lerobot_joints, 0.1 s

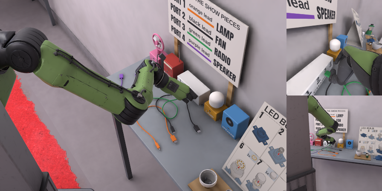R joints -14 49 85 -84 149, 313 -628 53, 34 -39 -86, -67 -73 7, 10, tips 18 29 107, 18 65 108, 7 43 74, -10 40 66. Torso joints 846. Base. Camera -655 -556 1127, 67 8 -74, 3 -100 -8
{"j1.pos": -14.2, "j2.pos": 49.2, "j3.pos": 85.5, "j4.pos": -84.1, "j5.pos": 149.2, "grip.pos": 11, "thumb_x.pos": 17.8, "thumb_y.pos": 28.8, "thumb_z.pos": 106.7, "index_x.pos": 17.6, "index_y.pos": 64.9, "index_z.pos": 107.7, "middle_x.pos": 6.6, "middle_y.pos": 43.2, "middle_z.pos": 73.7, "ring_x.pos": -10.3, "ring_y.pos": 40.1, "ring_z.pos": 65.5, "t1.pos": 845.6, "forward.pos": 0.0, "left.pos": 0.0, "turn_left.pos": 0.0}

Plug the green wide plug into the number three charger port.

{"j1.pos": -21.0, "j2.pos": 54.5, "j3.pos": 85.0, "j4.pos": -69.4, "j5.pos": 144.0, "grip.pos": 11, "thumb_x.pos": 17.7, "thumb_y.pos": 28.9, "thumb_z.pos": 106.7, "index_x.pos": 17.2, "index_y.pos": 65.2, "index_z.pos": 107.7, "middle_x.pos": 6.6, "middle_y.pos": 43.3, "middle_z.pos": 74.0, "ring_x.pos": -10.4, "ring_y.pos": 39.8, "ring_z.pos": 64.8, "t1.pos": 845.6, "forward.pos": 0.0, "left.pos": 0.0, "turn_left.pos": 0.0}
